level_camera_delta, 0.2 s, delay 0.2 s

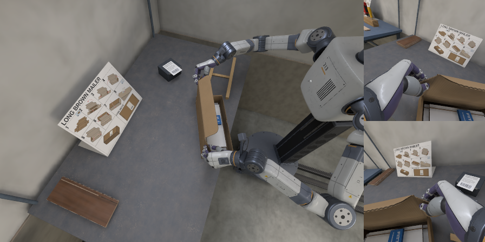R 90 790 706, -23 65 -73, -95 2 32, 0, tips 15 41 124, 20 53 125, 4 53 126, -12 52 121, -28 51 109. L 109 790 324, -30 65 70, 91 -2 41, 0, tips 15 -39 124, 19 -51 125, 3 -51 125, -12 -51 122, -28 -49 110. Base. Camera 982, 0 86 50, 100 0 0

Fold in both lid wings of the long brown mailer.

R507501496501535499500t504531484i500485493m501490495r500495498l501499500 L505501503500465499500t504469485i501517492m501507496r501504498l499501499 B500500500
